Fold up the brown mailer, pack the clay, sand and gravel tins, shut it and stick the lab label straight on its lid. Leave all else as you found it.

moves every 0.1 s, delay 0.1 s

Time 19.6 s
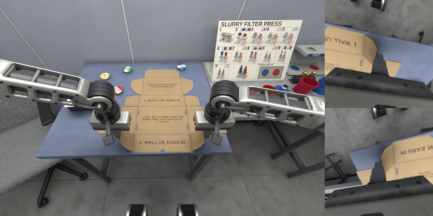C552 R539617310503600500400503498000e604558285 L462617309497600500400497498000e402530294 E500552

R467501500 L534502500
R467508500 L534508500
R470514500 L530514501
R477521499 L522520500
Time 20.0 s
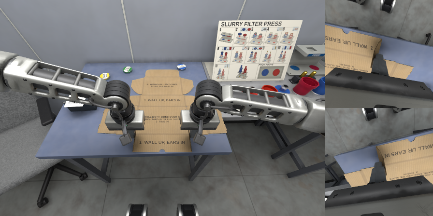C552 R526619310500600500400500498000e594563291 L476619309500600500400500498000e413534301 E500552

R485523499 L515523500
R493516500 L507516500
R500503500 L500504500
R510484500 L490484500
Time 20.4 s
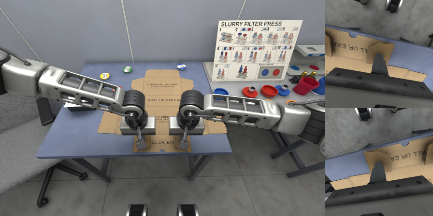C552 R520627310500600500400500499000e590566291 L481627310500600500400500498000e417539302 E500552

R522468500 L478468500
R534466500 L466465500
R542473502 L459473502e461477479
R543485514500500499500 L457486513500500502500
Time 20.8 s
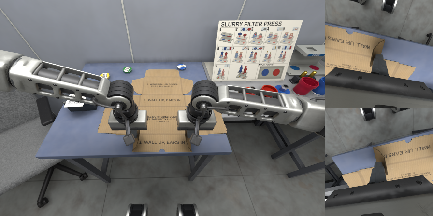C552 R531615310500600500400500498000e602557287 L470615309500600500400500498000e403529295 E500552

R540497527500500497500 L460497526500500503500
R529505540499500497500 L470505539500500503500
R518507547499500497500 L481507547500500503500
R510508550500500497500 L490508550500500503500
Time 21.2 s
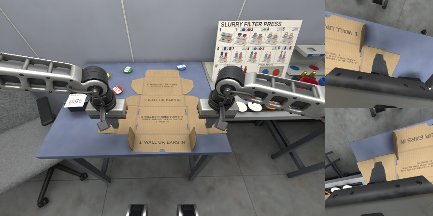C552 R545613321502600500400502498000e606554286 L456613320497600500400497498000e398528292 E500552

R507508551501500497500 L493508551500500503500
R506509551501500497500 L494508551500500503500
R506509552501500497500 L494509551500500503500
R505509552500500497500 L494509551501500503500
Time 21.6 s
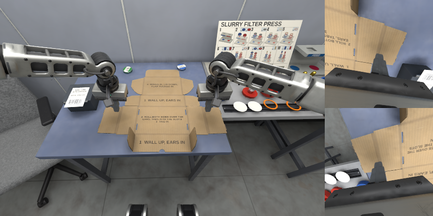C552 R549617345507600499400507499000e594554296 L452617344493600499400493498000e410533300 E500552

R505508548501500497500 L494508548501501503500
R503505530 L496505530
R500501511501499499500 L499502511
R499500501 L500500501
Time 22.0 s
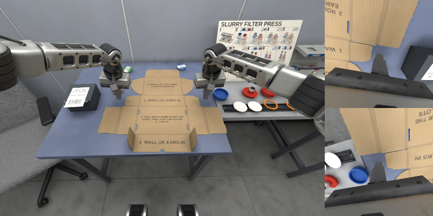C552 R551620361510600499400510498000e583553301 L449620360490599499401490499000e420537303 E500552

hold
hold
hold
R497518500 L504518501
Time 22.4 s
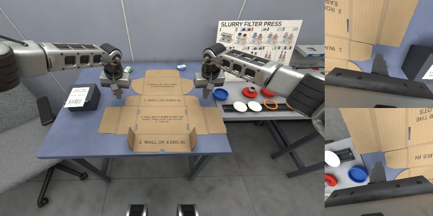C552 R551620361510599500401510498000e583553301 L449620360489599500401489499000e420537304 E500552

R495534501 L507533501500499500500
R494529501 L507528500
R495511501 L504511501
R495502499 L505502500
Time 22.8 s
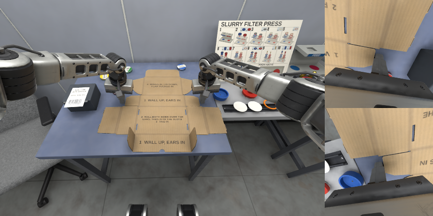C552 R549630361510599499401510498000e578557301 L451630360489599500401489498000e425543304 E500552

R494502500 L507501500
R494500500 L505500500
R494497500500500501500 L504497500
R493488500 L505488500
